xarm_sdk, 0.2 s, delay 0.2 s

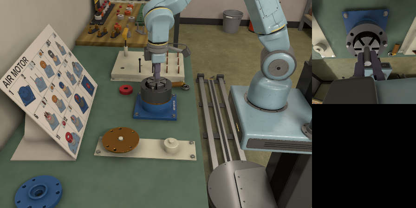R 489 124 120, -1 0 -100, 20 -98 0, 14. Base. Camera 447 932 574, 4 -81 -58, -100 -7 2
arm.set_servo_cartesian([489.1, 124.0, 119.8, -179.8, 0.3, 11.4])
arm.set_gripper_position(169)
base.move(0.0, 0.0, 0.0)

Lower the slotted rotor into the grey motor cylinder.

arm.set_servo_cartesian([489.0, 124.1, 110.6, -179.9, 0.3, 11.4])
arm.set_gripper_position(0)
base.move(0.0, -0.2, 0.0)
